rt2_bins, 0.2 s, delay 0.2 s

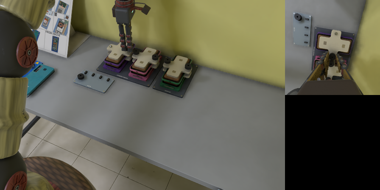R 719 214 97, 0 0 -100, 94 34 0, 24. Base. Camera 23 -338 744, 56 39 -73, 56 -83 -2

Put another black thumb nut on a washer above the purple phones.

0 127 128 127 128 128 128 214 128 128 128
